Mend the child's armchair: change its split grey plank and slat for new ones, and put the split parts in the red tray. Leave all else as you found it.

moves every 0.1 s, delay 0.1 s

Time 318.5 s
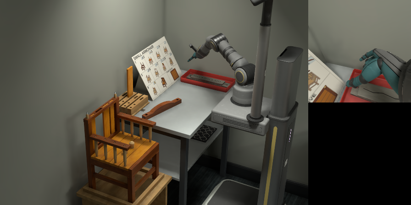C529 R562838999442571540557500582048t513498604i513580605m505537562e591767909

B500508500
B500518500
B500528500
B501538500
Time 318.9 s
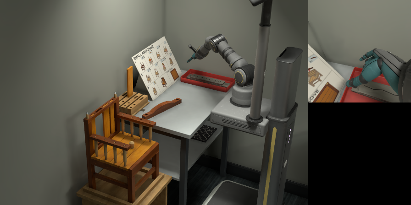C529 R560838999442571540557500582048t513498604i513580605m505537562e589767907

B501546500
B501554500
B500561501
B500566501
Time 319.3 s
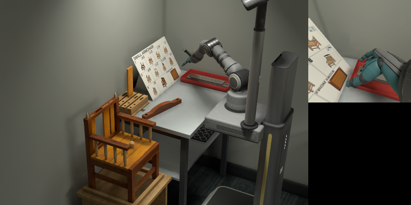C529 R551838997442571540557500582048t513498604i513580605m505537562e581767891

B501570500
B501573500
B501575500
B501575500
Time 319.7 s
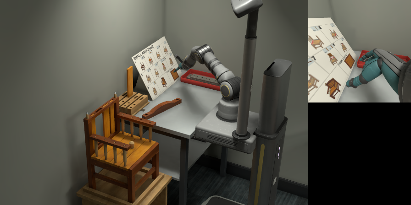C529 R536838972442571540557500582048t513498604i513580605m505537562e567767867

B501574500
B501571501
B500567501
B500561500
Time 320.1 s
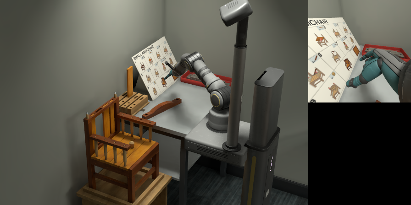C529 R521838946442571540557500582048t513498604i513580605m505537562e552767842

B501555500
B501547500
B501539500
B500529500
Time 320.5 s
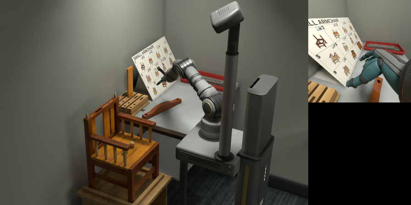C529 R510838927442571540557500582048t513498604i513580605m505537562e541767822

B500520500
B500510500
B506507500
B517511500
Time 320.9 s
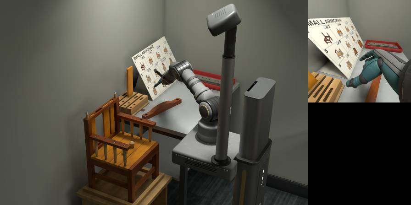C529 R507838921442571540557500582048t513498604i513580605m505537562e536767814

B531521500
B541528500
B545531500
B541528500
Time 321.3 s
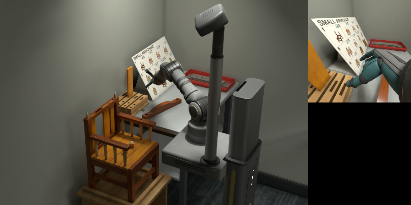C529 R492838920442571540556500583048t513498604i513580605m505537562e524768813

B531522500
B517512500
hold
hold
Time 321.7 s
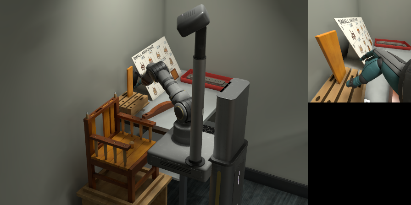C529 R478838919443572540557500582048t513498604i513580605m505537562e508767811

hold
hold
hold
hold
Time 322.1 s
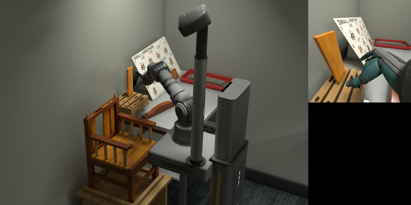C529 R479838919442571540557500582048t513498604i513580605m505537562e508767811

R497491503502500503500t500501500i500499500
R492482505504499505500
R488470509506498509500
R485463511507497511500
R484459513508495513500
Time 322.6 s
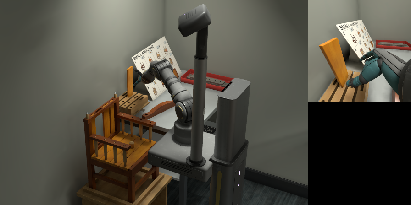C529 R477833920438567542556500583047t513499605i513579605m505537562e512765813

R484459513508494513500
R487464512508494512500
R489471510506495509500
R494483506504497506500
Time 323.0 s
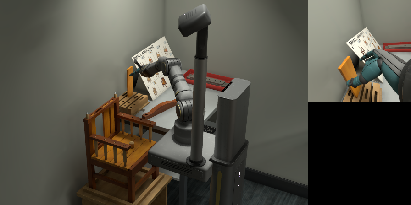C529 R471819925427553543551500586047t513499605i513579605m505537562e523764817

hold
R499498500
R499499500
hold
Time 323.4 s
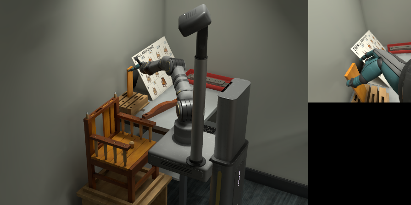C529 R469815926423547543549500587047t513499605i513579605m505537562e527765818

hold
R497502502
R494504504
R491506505
R491506506
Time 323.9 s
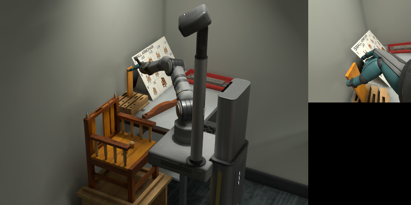C529 R468815927423547543549500587047t513499605i513579605m505537562e526766818

R490506506
R491506506
R494504504500499500500
R497502501
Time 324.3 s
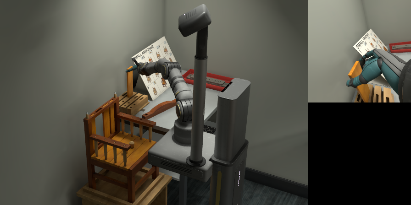C529 R465817929423547543549500587047t513499605i513579605m505537562e521770819

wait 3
R500499500
hold
R500498500
hold
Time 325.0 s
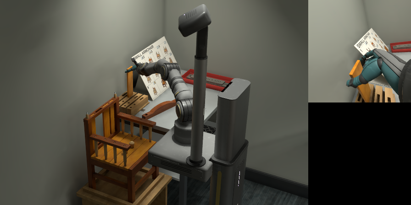C529 R464818929423547542548500588047t513499605i513579605m505537562e521771819

hold
hold
R500500500500501501500t500503500i500497500
R500501500t500505500i500495500
Ri500495500
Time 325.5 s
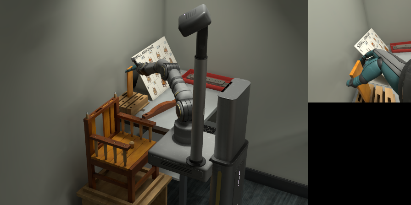C529 R464817929423547542548500588046t513499605i513579605m505537562e521771819

Rt500505500i500495500
Rt500504500i500495500
Rt500504500i500495500
Rt500503500i500495500
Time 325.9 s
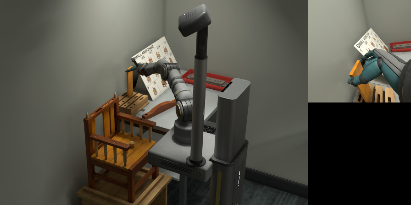C529 R464818929423547543549500587037t513505605i513572605m505537562e521771819

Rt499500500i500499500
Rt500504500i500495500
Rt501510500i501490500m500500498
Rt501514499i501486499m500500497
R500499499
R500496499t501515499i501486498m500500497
